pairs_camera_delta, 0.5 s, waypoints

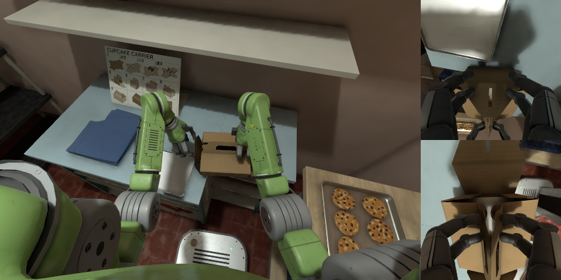R 130 36 735, 0 55 84, -6 84 -55, 27, tips 18 -22 131, 18 22 130, -18 22 130, -18 -22 131. L -89 25 744, 34 53 78, 6 -84 55, 60, tips 18 38 147, 18 -38 147, -18 -38 147, -18 37 147. Base. Head 8 57. Camera 758, 0 -54 -84

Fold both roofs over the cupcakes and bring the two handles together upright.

R: position x=+0 y=+7 z=+10 rotation rx=+0.0 ry=+0.0 rz=+0.0 grip=-2 thumb thumb_x=+0 thumb_y=+1 thumb_z=-1 index index_x=+0 index_y=-2 index_z=+0 middle middle_x=+0 middle_y=-1 middle_z=+0 ring ring_x=+0 ring_y=+0 ring_z=+0 | L: position x=+0 y=+0 z=+0 rotation rx=+0.0 ry=+0.1 rz=-0.1 grip=+1 thumb thumb_x=+0 thumb_y=+0 thumb_z=+0 index index_x=+0 index_y=+0 index_z=+0 middle middle_x=+0 middle_y=+0 middle_z=+0 ring ring_x=+0 ring_y=+1 ring_z=+0
